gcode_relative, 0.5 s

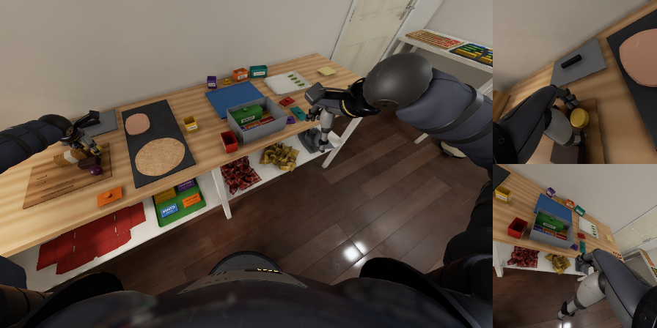R 446 -210 250, 0 0 -100, 100 0 0, 96, tips 15 -12 123, 21 106 124, 4 106 125, -13 107 122, -28 104 102. L 610 625 31, 0 0 -100, -68 -73 0, 53, tips 15 -13 124, 24 -81 125, 7 -80 125, -10 -40 66, -22 -39 60. Base. Camera 122 -3 571, 57 -3 -82, -5 -100 0

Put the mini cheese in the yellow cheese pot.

T2 G91 G1 X0.0 Y0.1 Z-3.7 A0.0 B0.0 C0.0 S41.6
T2 M100 (thumb) -0.1 -5.5 0.0
T2 M100 (index) 0.0 5.2 0.0
T2 M100 (middle) 0.0 5.1 0.0
